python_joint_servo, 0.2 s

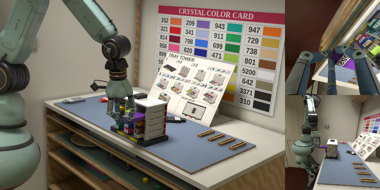R joints 56 10 120 18 43 -73, 240 -324 123, 11 0 -99, 99 8 11, 14, tips 0 -9 142, 18 5 145, -16 6 145. Torso joints 272. Base. Camera -471 -1240 527, 64 73 -26, 76 -65 5
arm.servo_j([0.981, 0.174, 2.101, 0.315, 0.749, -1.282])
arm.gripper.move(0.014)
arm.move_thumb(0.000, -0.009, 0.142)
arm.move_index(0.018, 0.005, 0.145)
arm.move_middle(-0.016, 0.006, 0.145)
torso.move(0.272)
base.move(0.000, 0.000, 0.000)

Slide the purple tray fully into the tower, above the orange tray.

arm.servo_j([0.957, 0.174, 2.097, 0.319, 0.748, -1.225])
arm.gripper.move(0.000)
arm.move_thumb(0.000, -0.003, 0.139)
arm.move_index(-0.012, -0.001, 0.128)
arm.move_middle(0.012, -0.002, 0.128)
